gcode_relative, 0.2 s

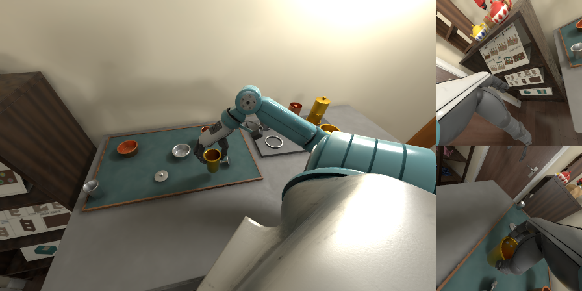R 375 -341 901, 0 0 -100, 64 77 0, 42, tips 15 17 124, 21 74 125, 4 74 125. L 516 257 1015, 0 0 -100, -100 0 0, 96, tips 15 12 123, 21 -106 124, 4 -106 125. Base. Head -52 45. Camera 133 -64 1329, 44 -55 -71, -79 -62 0

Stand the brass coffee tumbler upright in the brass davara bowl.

T1 G91 G1 X-4.5 Y-7.7 Z17.3 A-0.1 B0.1 C-2.8 S27.4
